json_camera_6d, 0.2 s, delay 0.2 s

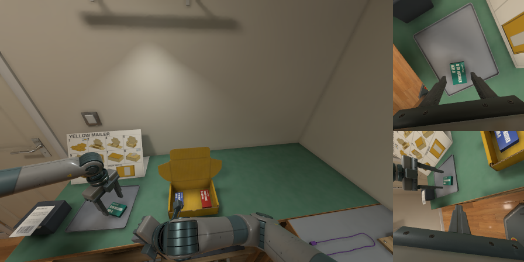R -210 376 461, -68 47 56, 65 74 17, 0. L -394 345 621, 0 86 51, 25 -50 83, 76. Base. Camera 681, 0 -86 -52
{"right": {"position": [-0.210, 0.376, 0.461], "rotation": [0.337, -0.482, 0.809, 0.650, 0.741, 0.172], "gripper": 0.000}, "left": {"position": [-0.394, 0.345, 0.621], "rotation": [-0.969, -0.132, 0.210, 0.248, -0.497, 0.831], "gripper": 0.076}, "base": [0.000, 0.000, 0.000]}

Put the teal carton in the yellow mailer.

{"right": {"position": [-0.210, 0.376, 0.461], "rotation": [0.337, -0.482, 0.809, 0.649, 0.741, 0.172], "gripper": 0.000}, "left": {"position": [-0.395, 0.375, 0.641], "rotation": [-0.971, -0.126, 0.203, 0.239, -0.499, 0.833], "gripper": 0.076}, "base": [0.000, 0.000, 0.000]}
